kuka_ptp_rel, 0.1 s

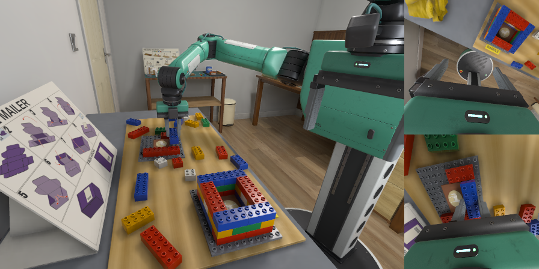R joints 113 65 -123 110 -86 79 -29, 527 -394 66, -2 -5 -100, -95 33 0, 30. L joints 108 40 -83 118 -69 100 -99, 455 133 259, 0 0 -100, 0 -100 0, 110. Torso joints 521. Base. Camera 799 264 389, -47 -77 -42, -86 51 3

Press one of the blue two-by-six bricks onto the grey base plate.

R: PTP_REL {A1 -0.35, A2 -0.10, A3 -0.06, A4 -0.04, A5 -0.22, A6 -0.34, A7 0.12}
R: GRIP(0.0)
